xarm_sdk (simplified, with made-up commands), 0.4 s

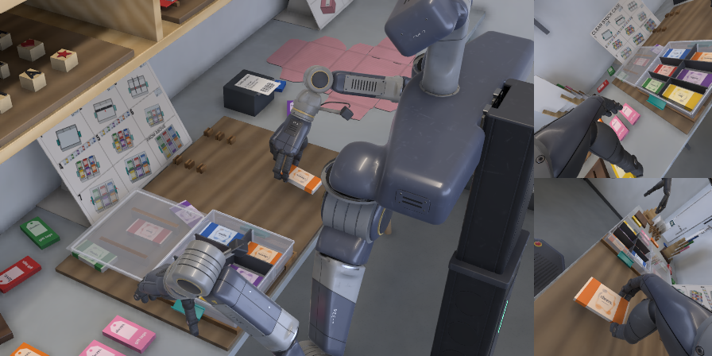R 416 -179 82, 12 -1 -99, 3 100 -1, 45, tips 15 15 124, 23 76 125, 6 76 126, -10 43 56, -22 42 51. L 342 401 173, 0 0 -100, -94 34 0, 96, tips 15 12 123, 21 -106 124, 4 -106 125, -13 -107 122, -28 -104 102. Base. Camera -250 1098 1188, 39 -68 -62, -87 -50 0
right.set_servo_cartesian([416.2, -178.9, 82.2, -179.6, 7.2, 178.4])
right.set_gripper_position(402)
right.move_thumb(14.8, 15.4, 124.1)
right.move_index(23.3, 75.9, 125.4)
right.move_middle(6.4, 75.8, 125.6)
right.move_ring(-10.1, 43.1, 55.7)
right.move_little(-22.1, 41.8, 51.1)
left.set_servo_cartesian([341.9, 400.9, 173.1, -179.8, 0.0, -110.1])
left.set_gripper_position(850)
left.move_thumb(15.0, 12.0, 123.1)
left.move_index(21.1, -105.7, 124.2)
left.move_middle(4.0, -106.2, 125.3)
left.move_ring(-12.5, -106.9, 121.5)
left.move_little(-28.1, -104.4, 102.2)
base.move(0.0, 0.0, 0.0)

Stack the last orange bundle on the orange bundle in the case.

right.set_servo_cartesian([402.7, -82.2, 103.8, -179.8, 12.3, 179.3])
right.set_gripper_position(272)
right.move_thumb(15.7, 28.2, 122.2)
right.move_index(22.8, 69.7, 124.6)
right.move_middle(6.2, 69.7, 124.3)
right.move_ring(-10.2, 43.4, 55.4)
right.move_little(-21.4, 41.0, 51.0)
left.set_servo_cartesian([341.7, 400.9, 173.3, -179.8, 0.0, -110.1])
base.move(-0.1, -0.2, 0.0)
